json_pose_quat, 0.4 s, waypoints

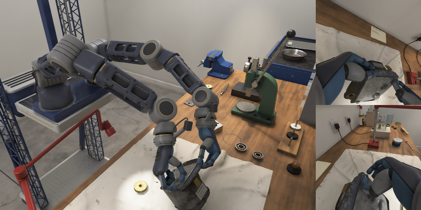R 911 -264 148, 70 1 -71, -16 -97 -17, 6, tips 15 26 90, 15 53 91, 6 36 61, -8 34 55. L 926 -160 155, -6 -96 -28, -74 -14 66, 0, tips 14 -34 104, 18 -45 105, 5 -46 105, -9 -46 102. Camera 1123 -674 704, -48 70 -54, 83 56 -1
{"right": {"position": [0.911, -0.264, 0.148], "rotation": [0.049, -0.919, 0.107, -0.376], "gripper": 0.006, "thumb": [0.015, 0.026, 0.090], "index": [0.015, 0.053, 0.091], "middle": [0.006, 0.036, 0.061], "ring": [-0.008, 0.034, 0.055]}, "left": {"position": [0.926, -0.160, 0.155], "rotation": [0.559, 0.723, -0.339, 0.221], "gripper": 0.000, "thumb": [0.014, -0.034, 0.104], "index": [0.018, -0.045, 0.105], "middle": [0.005, -0.046, 0.105], "ring": [-0.009, -0.046, 0.102]}}

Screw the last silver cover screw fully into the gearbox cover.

{"right": {"position": [0.911, -0.264, 0.147], "rotation": [-0.065, -0.909, -0.170, -0.375], "gripper": 0.000, "thumb": [0.015, 0.030, 0.090], "index": [0.016, 0.048, 0.091], "middle": [0.006, 0.037, 0.062]}, "left": {"position": [0.924, -0.164, 0.148], "rotation": [0.555, 0.729, -0.337, 0.216], "thumb": [0.019, -0.073, 0.078], "index": [0.016, -0.026, 0.095], "middle": [0.004, -0.034, 0.099], "ring": [-0.009, -0.041, 0.100]}}
